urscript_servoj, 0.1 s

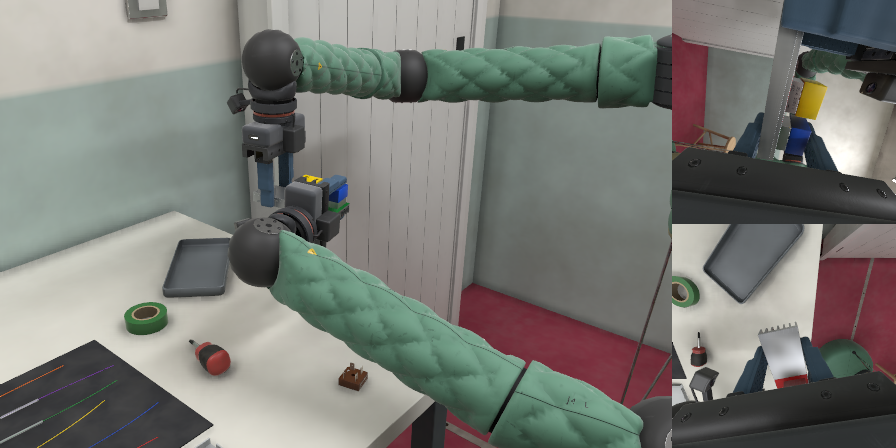R joints 84 37 -74 91 -96 102 92, 858 -186 161, 1 -1 -100, -64 -77 0, 44. L joints 59 16 -53 76 -39 84 12, 772 -130 166, -63 -77 0, -5 4 100, 47. Torso joints 562. Camera 963 734 516, -20 -89 -41, -98 22 0
servoj([1.4599, 0.6473, -1.2901, 1.5839, -1.6816, 1.7864, 1.6044]) # right
rq_move(153) # right
servoj([1.0258, 0.2768, -0.9256, 1.3312, -0.6730, 1.4720, 0.2034]) # left
rq_move(147) # left
set_torso([0.562])

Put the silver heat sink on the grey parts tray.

servoj([1.4530, 0.6462, -1.2894, 1.5779, -1.6721, 1.7856, 1.6026]) # right
rq_move(178) # right
servoj([1.0342, 0.2819, -0.9446, 1.3285, -0.6544, 1.4638, 0.2822]) # left
rq_move(239) # left
